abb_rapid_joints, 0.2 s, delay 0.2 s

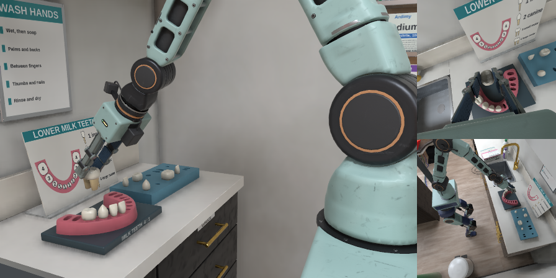R joints 19 24 6 121 -22 -7 16, 611 -115 1002, 67 -7 -74, -12 -99 -1, 32. Torso joints 388. Base. Camera 47 504 1232, 40 -89 -21, -91 -41 -1
MoveAbsJ [18.8,24.2,6.2,121.1,-21.7,-7.4,15.6], vmax, fine, tool0;
g_MoveTo 32.5;
Set_torso [388.0];
Set_base [0.0,0.0,0.0];

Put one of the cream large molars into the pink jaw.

MoveAbsJ [35.0,26.9,26.3,122.7,-36.5,-7.5,14.2], vmax, fine, tool0;
g_MoveTo 24.8;
Set_base [0.0,0.1,0.0];
